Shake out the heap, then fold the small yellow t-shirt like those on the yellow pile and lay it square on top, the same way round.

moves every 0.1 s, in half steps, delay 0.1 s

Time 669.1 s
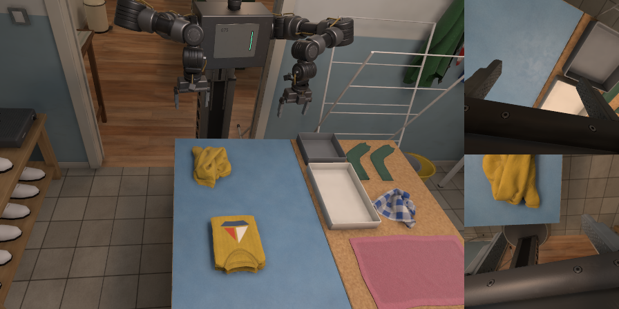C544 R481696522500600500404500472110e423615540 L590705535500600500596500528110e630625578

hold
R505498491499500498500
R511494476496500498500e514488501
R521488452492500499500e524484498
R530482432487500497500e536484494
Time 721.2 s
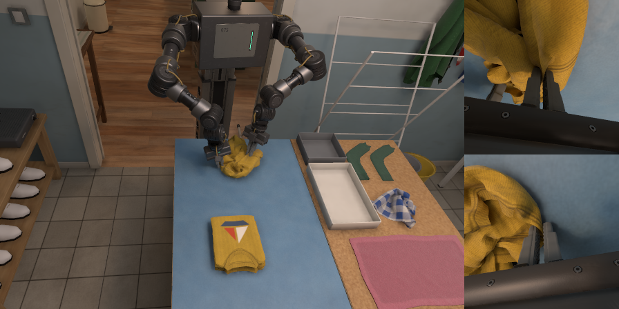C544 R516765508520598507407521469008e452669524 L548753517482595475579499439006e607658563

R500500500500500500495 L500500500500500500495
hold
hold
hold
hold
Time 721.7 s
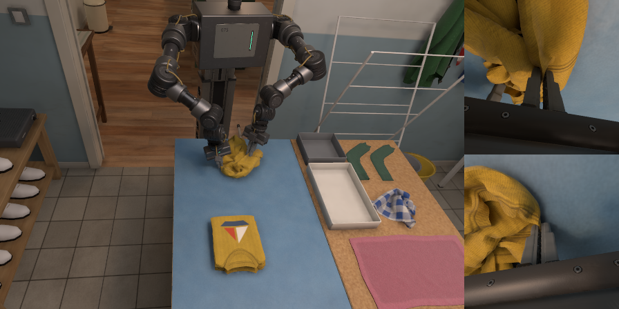C544 R516765508520598507407521469002e452669524 L548754517482595475579499439006e607658563

hold
hold
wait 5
R500492500497494500500 L501494502500502500500
R498482501497486500500 L501488502500506500500
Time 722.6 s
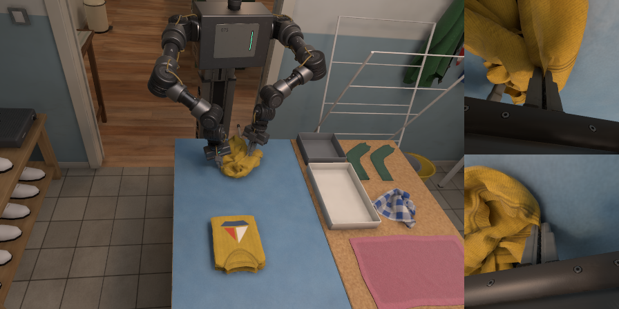C544 R516765508520598507407521469002e452669524 L548754517482595475579499439002e607658563

R496470501494476499500 L504478502500510500500
R494460502493470498500 L504472502502512499500e507472502
R494454502492466499500 L507468502502514499500e504468502
R495452504492466499500 L507466502503514500500e508466504
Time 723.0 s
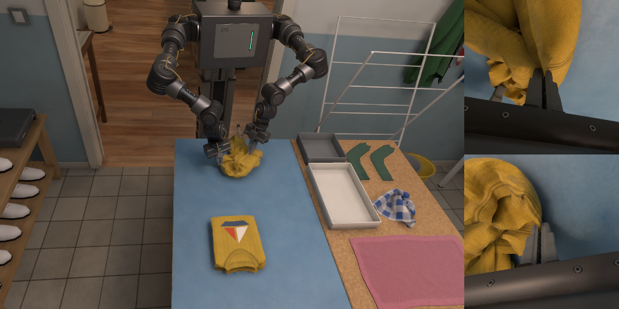C544 R516761508519598506413520456002e451665523 L549750517480595476576499435002e608655563

R494450502492466499500 L508462501503514500500
R494450502493466498500 L508462501502514499500
R496448501493466498500 L508460501502516499500
R495448504493466498500e491452502 L508458501502516499500
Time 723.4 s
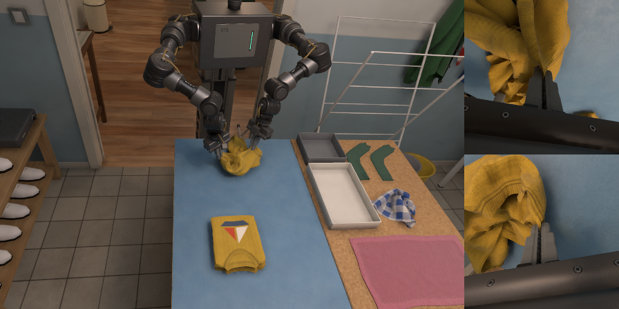C544 R514751508519598505425518436002e448658523 L551743518479596480569500428002e610648564

R496444501492466499500 L508456501502514499500
R496442501492466499500 L510454500502514499500
R497440500490466498500 L510454500499518498500
R496440498487468497500 L512450498497522497500
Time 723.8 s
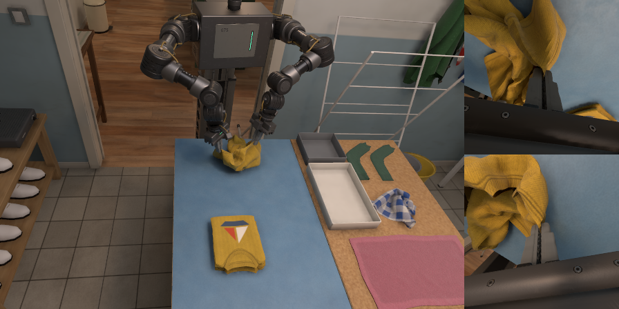C544 R514739508519598504444514418002e446647524 L552734518478596483561500421002e612640566

R496438498487468497500 L512450498495524497500
R497436500486468499500 L513446494495524497500
R499434498486468499500 L516444495495524497500e507452515
R500432500486468499500 L516440492495526497500
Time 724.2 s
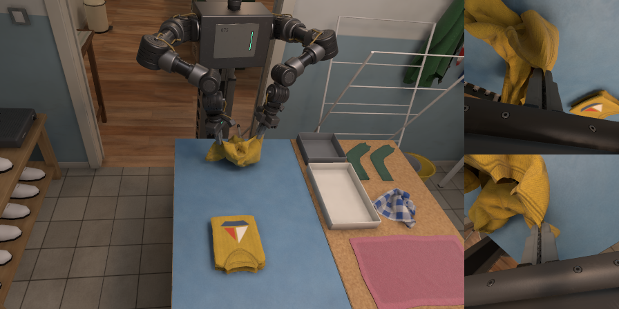C544 R513729508520598500461508408002e443640525 L554725517477596483549497413002e613635567

R499430498487468497500e484448515 L516438492495526497500
R499428498485468497500e483448517 L516436492495526497500
R497428497485468497500e484450518 L518434490495524497500
R499426498485470497500e482452520 L518434490493524498500
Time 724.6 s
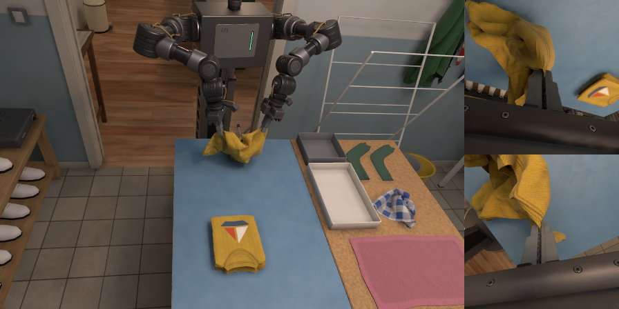C544 R513715508522597495482499402002e440630528 L558713515476596484534492406002e614625571

R499424498487468497500 L517432489493524498500
R499422498486470499500 L517430489493524498500
R499422496485474497500 L516428487492520496500
R498422494483482498500 L516426487489516496500
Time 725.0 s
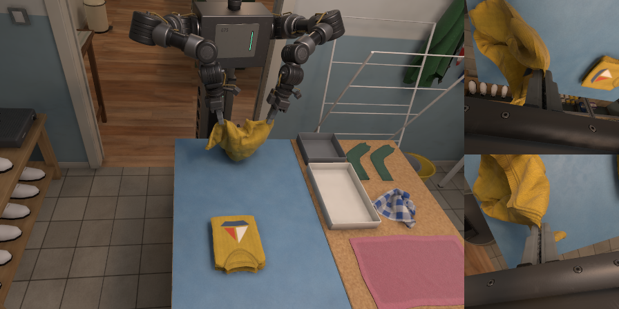C544 R512701507526596491503490401002e437622532 L561700513475595483518488402002e615617574

R497422493482490497500 L514424486483508495500
R498418488480496498500 L515422483479504496500e508452532
R499416486480500498500 L515420483479500496500e507452533
R500414482479500499500 L516416482480500498500e507456533
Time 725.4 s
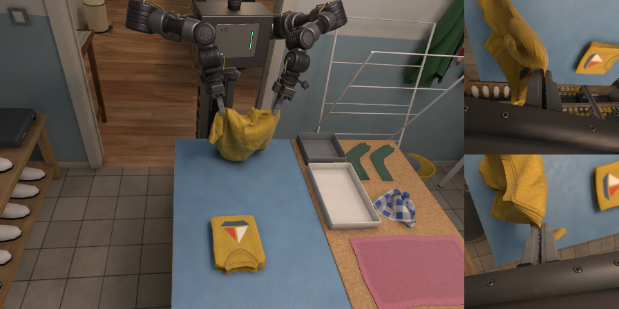C544 R512685506529594482511478403002e434614536 L564686510476594476510478403002e616609579

R499414480477500498500 L515414483480500498500e507460533
R499412477479500496500 L515412480479500499500e504460533
R500410474479502496500 L514408479477498498500
R498412476480502498500e502456532 L513410481480500498500
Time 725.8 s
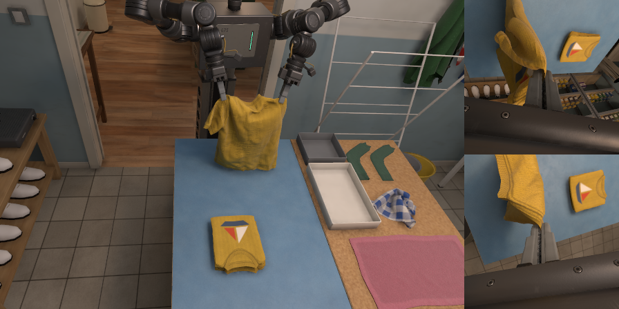C544 R512668502530590469511464407002e432605542 L567669507477590463510465407002e617600586

R501426479483500498500 L510422484483500498500
R500444484487500500500 L508442488487500497500
R500470490 L504468492
R499488496497500500500 L502488496497500500500
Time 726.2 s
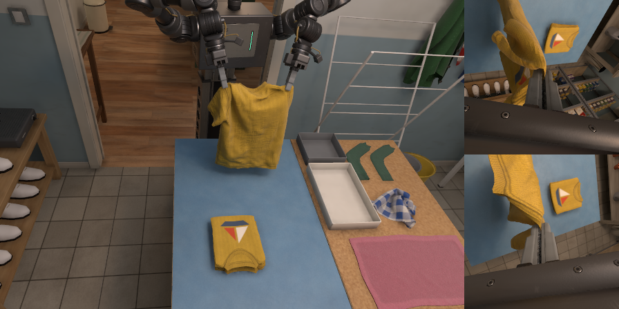C544 R512654498531586459510454412002e433599547 L569654504479586453510454412002e616594591

hold
hold
hold
hold
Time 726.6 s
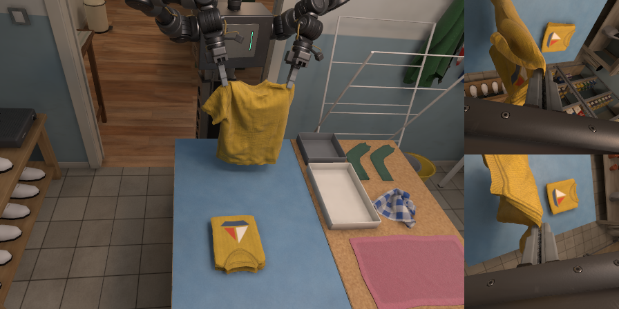C544 R511652497531585458510453412002e433598547 L569652503479585452510453412002e616594592

hold
hold
hold
hold
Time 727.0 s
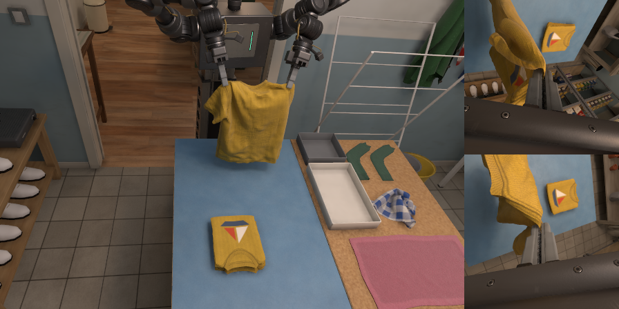C544 R512652497531585458510453412002e433598547 L569652503479585452510453412002e616594592

hold
hold
hold
hold
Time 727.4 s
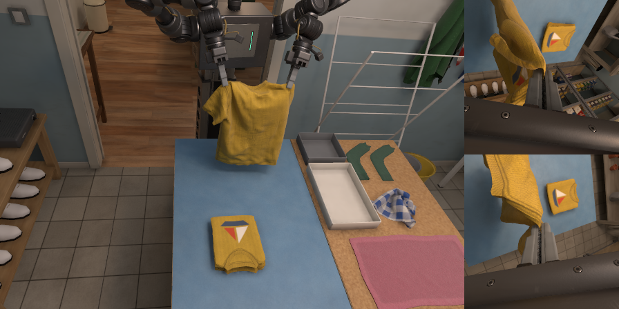C544 R512652497531585458510453412002e433598547 L569652503479585452510453412002e616594592

hold
hold
hold
hold
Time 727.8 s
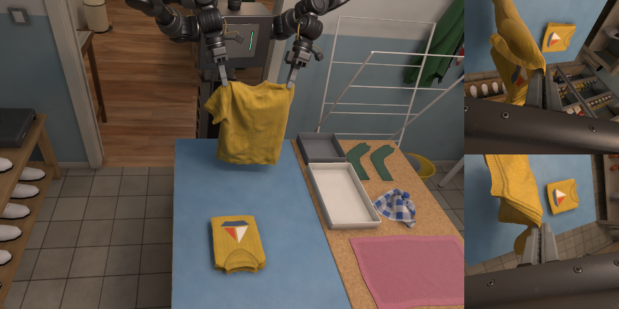C544 R512652497531585458510453412002e433598547 L569652503479585452510453412002e616594592

hold
hold
hold
hold
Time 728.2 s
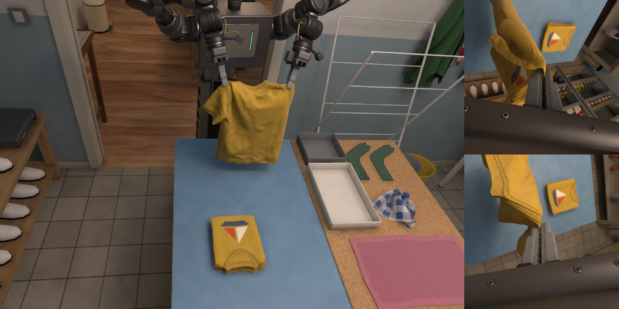C544 R512652497531585458510453412002e433598547 L569652503479585452510453412002e616594592

hold
hold
hold
hold
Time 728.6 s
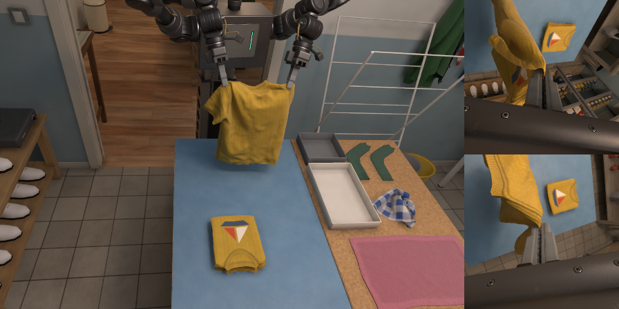C544 R512652497531585458510453412002e433598547 L569652503479585452510453412002e616594592

hold
hold
hold
hold
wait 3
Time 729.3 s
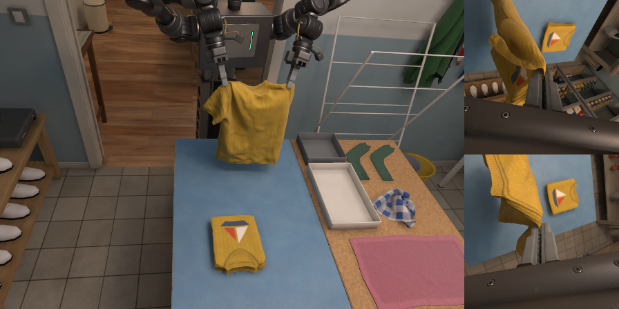C544 R512652497531585458510453412002e433598547 L569652503479585452510453412002e616594592

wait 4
R499500506501496504500 L499500506502504496500
R499502508503492507500 L500502510505508493500
R497502515506486513500 L500502516510514487500
R495504517510482518500e523476512 L500504518513518484500
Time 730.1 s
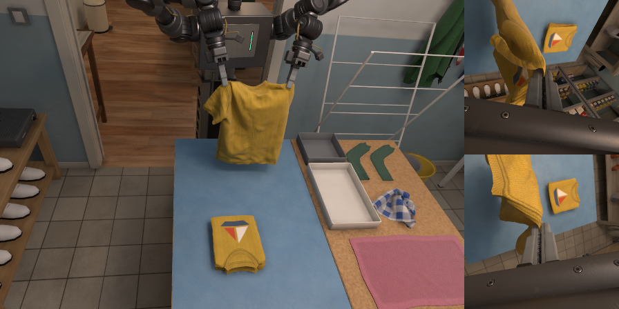C544 R511653498530586459513454412002e434598547 L569653504479586454507454411002e615593592

R495504519509480521500e531466519 L498504520513520481500
R494504521509480521500e532470518 L499506521513520481500
R494504521509480521500e532480510 L502504522513520481500
R494506521509480521500e535482508 L502504522515520483500
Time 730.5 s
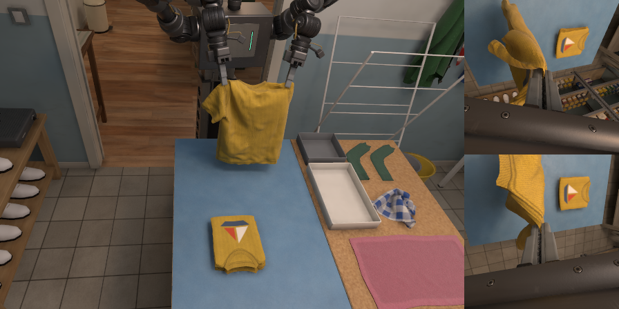C544 R511653501523592468529462412002e438593550 L569654507484592464491462408002e609591591

R495504519509480521500e538476515 L501504520515520483500
R494504518509480521500e539472520 L501506520515520480500
R494502515508484516500e535476518 L501502517512516483500
R496502514506488513500 L499500514508512488500
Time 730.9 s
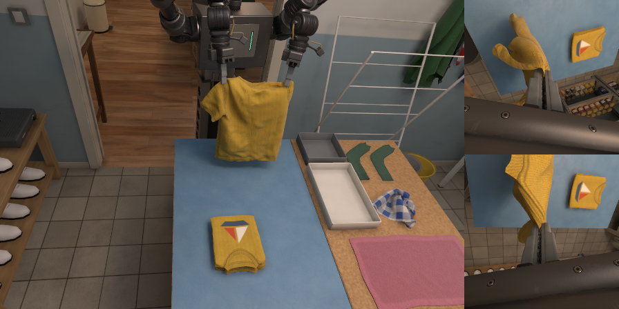C544 R509655505514596476545473415002e445589552 L569655511491596474474473407002e600589591

R496502508503494507500
hold
hold
hold
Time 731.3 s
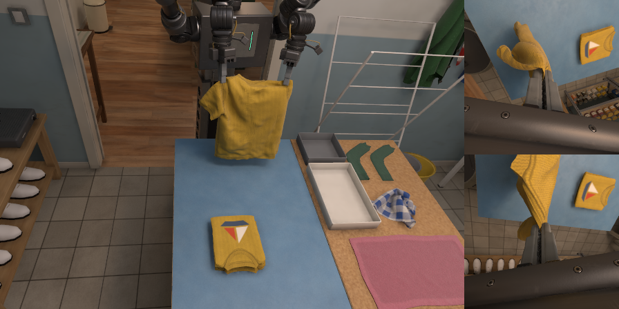C544 R509655507509598480551478417002e449586554 L569655513495598478468478408002e596588590

hold
hold
hold
R503476466 L505478468502502499500
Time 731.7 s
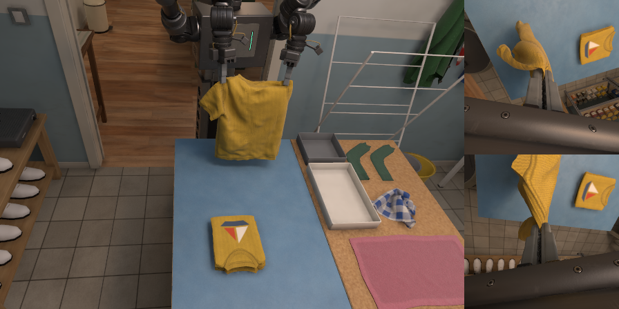C544 R509655507509598480551478417002e449587554 L569655513495598478468478408002e596588590

R507460445 L508462447
R501488492 L501490492500500500500e493510488
R492540569 L492540569e591504514
R488560615e426506504 L489558617e634504525
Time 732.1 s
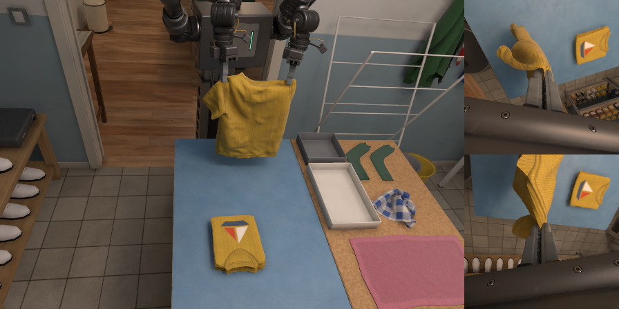C544 R509651501509598481551479417002e453586554 L570651507495598479468479408002e589590587

R499516555e474494509 L499512555e549500512
R507464458e534484511 L507466458e437496486
R512438385e582476516 L511440383e364502469
R501478432e539490507 L500478430e435504483
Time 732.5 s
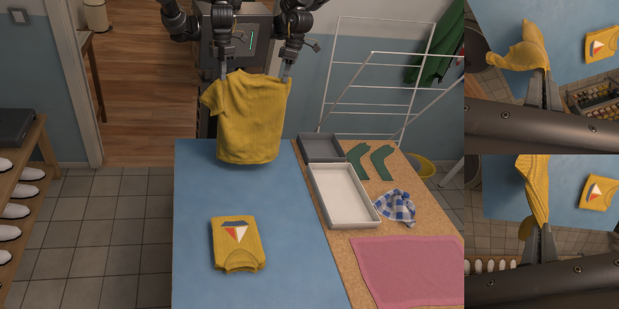C544 R509654512509597479551478417002e447585555 L570655518495597478468478408002e600589590

R491530528 L493528529e548494515
R487558614 L491558616e626492534
R496530591 L498528592497502500500e582502518
R507488502 L507488502e491510486
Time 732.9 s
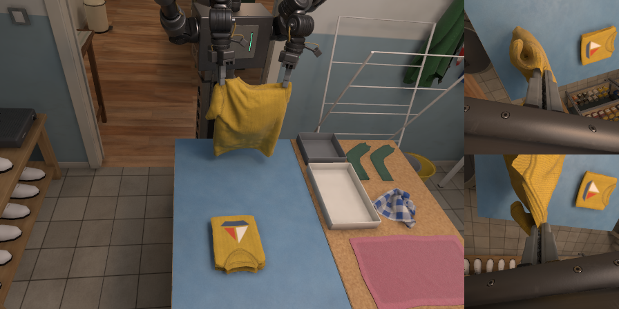C544 R508658509509598480551478417002e447585556 L568658516496598479468479408002e601589590

R508474437 L507476435
R500492433 L500492433
hold
L500496503
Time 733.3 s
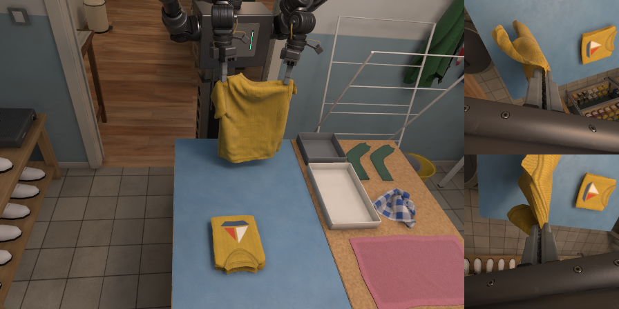C544 R509655506509598480551479417002e449585555 L569655513495598479467479408002e598591588

hold
R505490516
hold
hold
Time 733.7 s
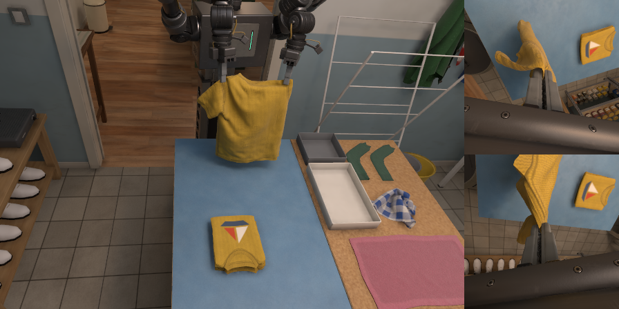C544 R509654508509597479551478417002e449585556 L570654515495597478467478408002e598591588

hold
R497500497 L499500498
R500498500 L500498503
R499500498 L499500498
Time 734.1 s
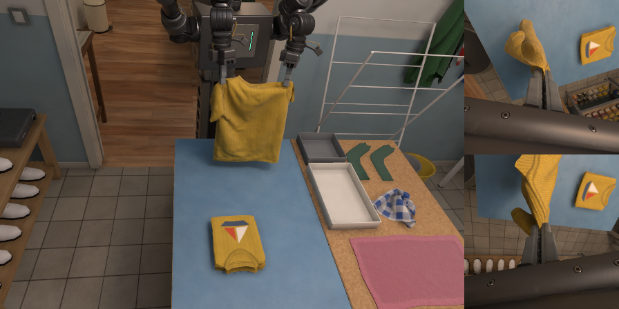C544 R508655506509598480551478417002e449585555 L569655512496598479467479408002e597591587

R499504493 L499504493
L498504491
hold
hold
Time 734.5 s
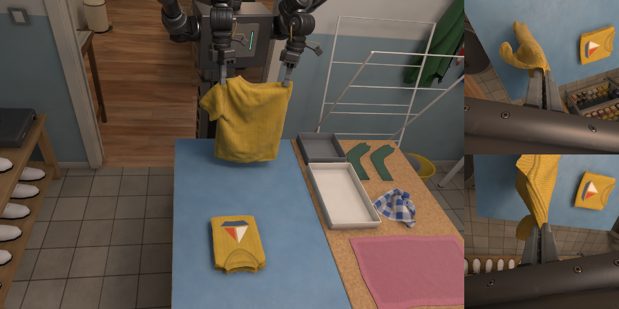C544 R508656505509598480551478417002e449586555 L569656512495598479467478408002e596592587

hold
hold
hold
R500500500 L501500502
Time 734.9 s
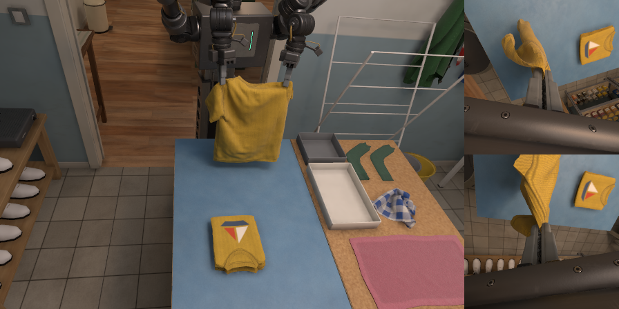C544 R508655505509598480551478417002e449586555 L569655512495598479467478408002e596592586

R503500503500498500500 L502500506 B502500497
R504500512 L504500512500498500500 B505500494
R505498516500498500500 L504500517 B508500490
R507500518500498500500 L506500523500498500500 B510500487
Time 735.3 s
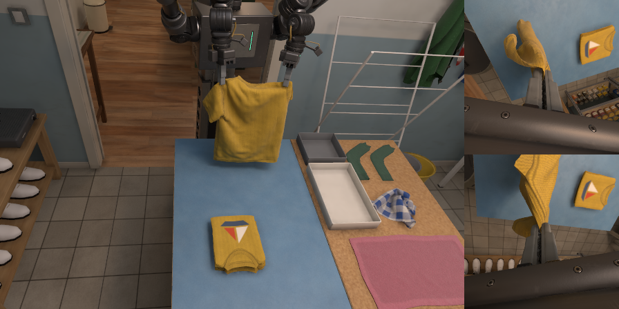C544 R508656505509598480551478417002e449586555 L569655512495598479467478408002e597591586

R508500519500496500500 L510500528500496500500 B512500484
R515502524500496500500 L514500533 B513500482
R520500528502494499500 L519500539501494502500 B515500481
R525500531500494500500 L524498545501494502500 B516500479
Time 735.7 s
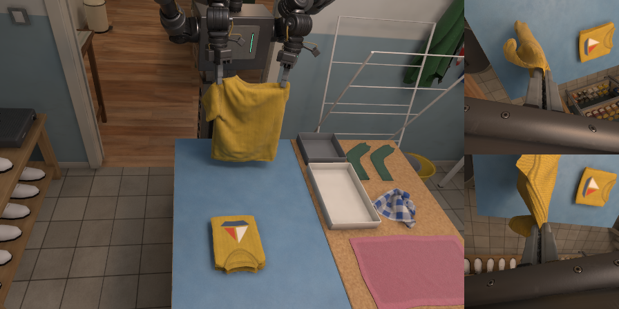C544 R505656505509597479549478416002e446585554 L566656510495598478465478409002e602590581

R528500531500492500500 L528500547502492499500 B517500478
R532500530501492502500 L529502546502494499500 B516500478
R532500530503492500500 L531500547502492499500 B516500479
R533500528500492500500 L532498546500492500500 B515500480
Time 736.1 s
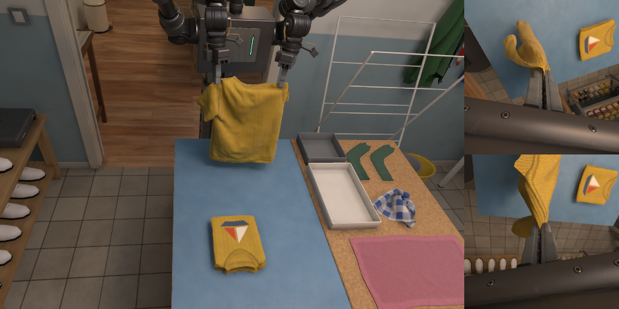C544 R504656505508598480548478415002e443584552 L564656510495598479464478409002e610588572

R534500526500492500500 L533498543500492500500e542490530 B514500482
R533498522500492500500 L532500539500492500500e538492528 B513500484
R532498520500492500500 L529500536500494500500 B511500486
R527500514500492500500 L526500528500494500500 B508500489
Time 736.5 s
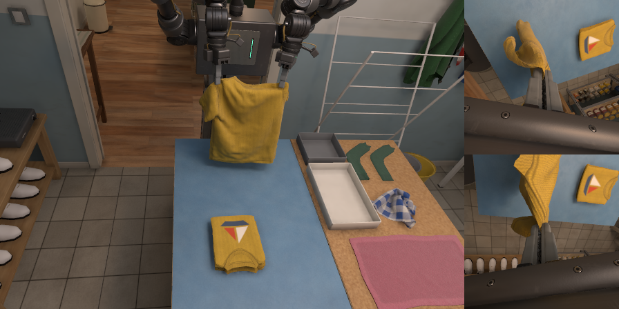C544 R504656505508598480549478415002e443583550 L565655510495598478465478409002e614587568

R523500509500494500500 L523498522502494499500 B505500493
R521498506500496500500 L520498518 B503500496
R518498503500496500500 L517498512500496500500
R514498501 L513500507
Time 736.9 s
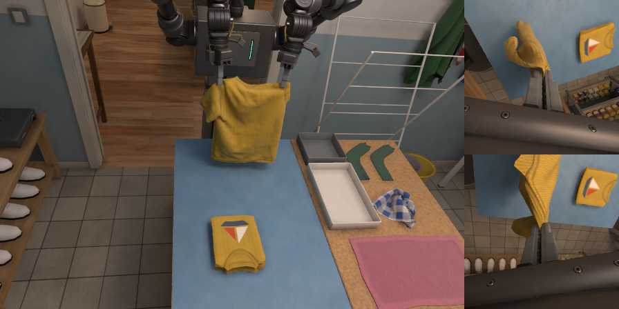C544 R506656505508598480550479416002e445583550 L567656510495598479466479409002e618586566

R510500500500498500500 L511500504500498500500
hold
R502500499500498500500 L501498502
R500500500
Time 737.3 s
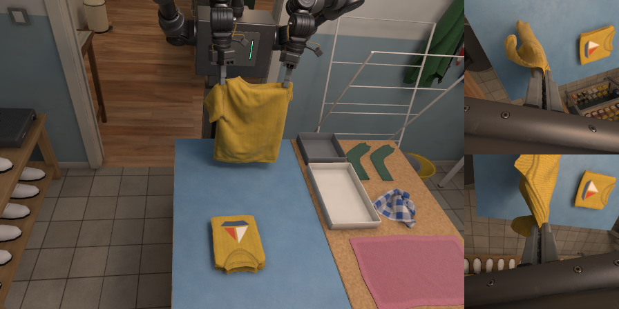C544 R508656505509598480551478417002e446583549 L569656511495598479467478408002e620587567

hold
hold
hold
hold
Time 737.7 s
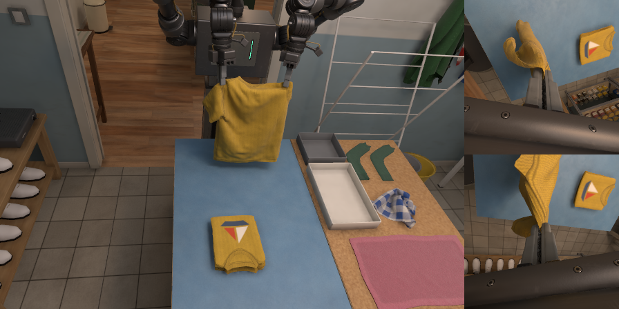C544 R509656505509598480552478417002e446583549 L569655511495598479467478408002e620587567

hold
hold
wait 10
R500502503506496501500 L500502503506504501500
R501504504513492503500 L499504506513508500500e487494500
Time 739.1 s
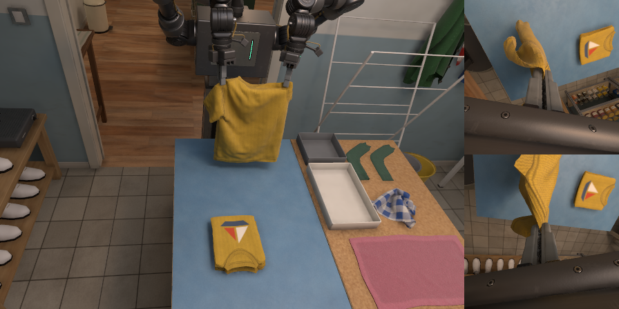C544 R508656505509598481552479417002e446583549 L569655511495598480467479408002e620587567

R501508507521486504500 L499510506521514501500e475490497
R501512507528482506500 L501512507528518500500
R499514508531480506500 L501514507533522502500
R499514508532478508500 L500514510534522501500
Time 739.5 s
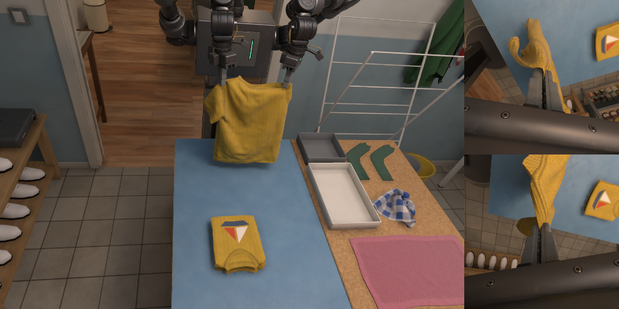C544 R508657506507600496560492420002e449584547 L569657513494600494458492410002e616586566

R499512508533478506500 L502512509533522499500
R500510510533478506500 L502510512533520499500
R499510511531480506500 L500510510531520500500e424496482
R499508511529480507500 L500510510531520500500e415494487
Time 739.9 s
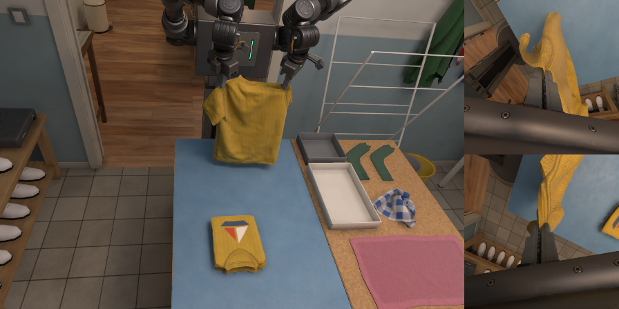C544 R508660508501598521572513432002e464587545 L569660515494598520444513418002e602586560

R499508508525484505500 L502508509526516500500e420496490
R499504506518488503500 L501504507520512499500
R500502503510494502500
L498500501503504500500
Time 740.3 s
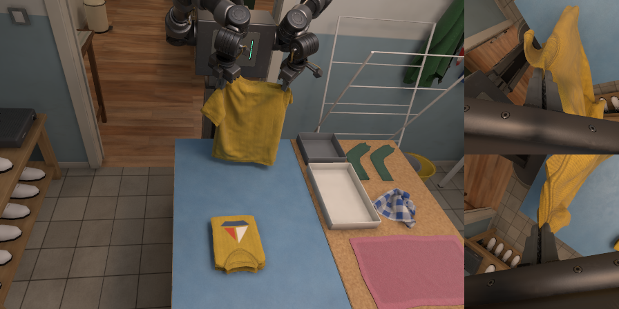C544 R508661509497594533577523441002e474588545 L570661516496594533438524426002e591586559

hold
L501500502
hold
R498500501502498499500
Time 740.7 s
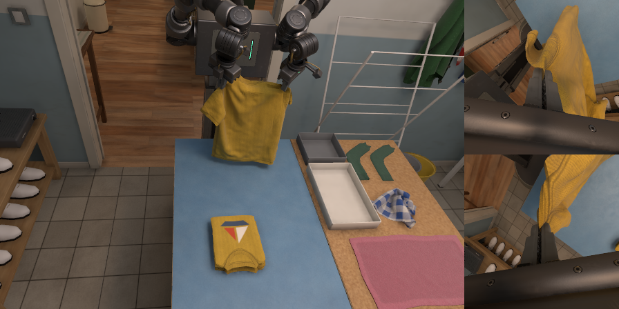C544 R508661509496594534577524441002e476588546 L569661516496594534437524426002e590586559

hold
L501498504
R500500500 L503496507
L505496509
